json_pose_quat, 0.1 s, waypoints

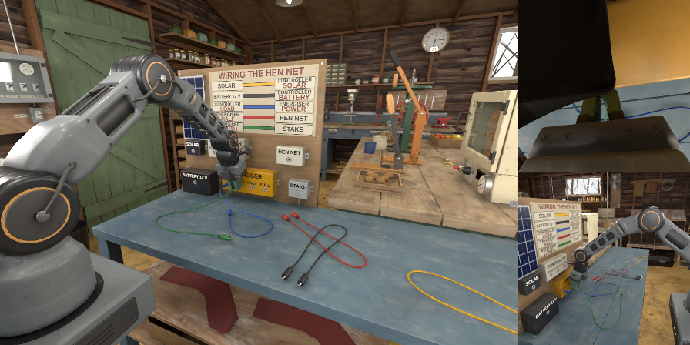R 663 -3 73, 32 0 -95, 0 -100 0, 12. Base. Camera -88 -457 375, 87 41 -28, 43 -90 -1
{"arm": {"position": [0.663, -0.003, 0.073], "rotation": [0.001, 0.986, -0.001, 0.164], "gripper": 0.012}, "base": [0.000, 0.000, 0.000]}

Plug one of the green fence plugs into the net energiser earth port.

{"arm": {"position": [0.672, -0.002, 0.073], "rotation": [0.001, 0.986, -0.007, 0.164], "gripper": 0.000}}
